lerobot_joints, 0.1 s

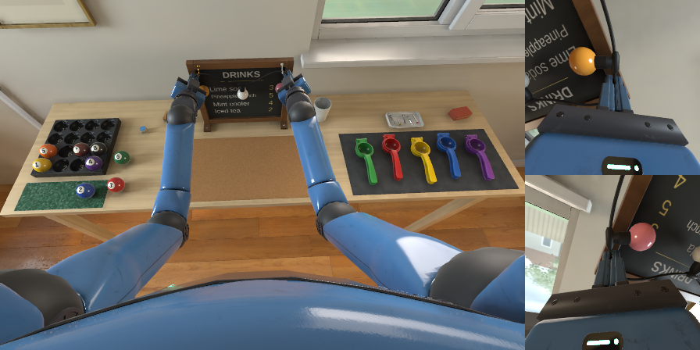R joints -9 25 76 -14 -23 -21, 796 -123 267, 98 6 -21, -17 82 -55, 4. L joints -1 24 78 -1 -24 -34, 796 203 267, 98 -1 -21, 13 82 55, 4. Torso joints 766. Camera 95 -3 851, 48 -2 -88, -4 -100 0
{"right_j1.pos": -9.0, "right_j2.pos": 24.7, "right_j3.pos": 75.5, "right_j4.pos": -13.7, "right_j5.pos": -22.8, "right_j6.pos": -20.7, "right_grip.pos": 4, "left_j1.pos": -1.1, "left_j2.pos": 23.5, "left_j3.pos": 77.7, "left_j4.pos": -0.6, "left_j5.pos": -23.5, "left_j6.pos": -33.9, "left_grip.pos": 4, "t1.pos": 766.2}

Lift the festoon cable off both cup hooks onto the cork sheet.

{"right_j1.pos": -8.9, "right_j2.pos": 24.7, "right_j3.pos": 77.0, "right_j4.pos": -12.7, "right_j5.pos": -24.1, "right_j6.pos": -21.7, "right_grip.pos": 0, "left_j1.pos": -0.9, "left_j2.pos": 23.4, "left_j3.pos": 79.0, "left_j4.pos": -1.1, "left_j5.pos": -24.2, "left_j6.pos": -32.8, "left_grip.pos": 0, "t1.pos": 766.2}
